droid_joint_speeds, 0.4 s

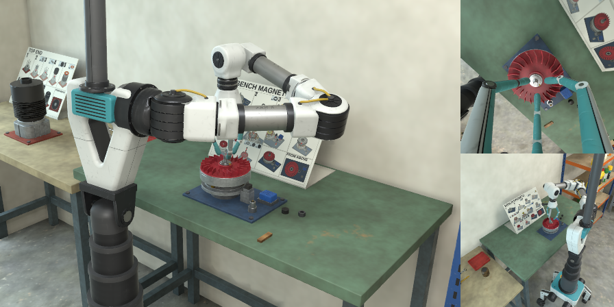R joints 89 57 -70 129 -81 105 -29, 345 -175 146, 0 0 -100, 21 -98 0, 37, tips 0 -25 199, 22 12 199, -21 13 199. Torso joints 315. Base. Camera -994 -1008 791, 79 48 -38, 53 -85 1

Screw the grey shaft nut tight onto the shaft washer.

[-0.12, 0.77, 0.08, -0.06, -0.05, -0.05, -1.32, 0.79, 0.000, 0.000, 0.000, 0.000, 0.000, 0.000, 0.000, 0.000, 0.000, 0.000, 0.000, 0.000, 0.000]
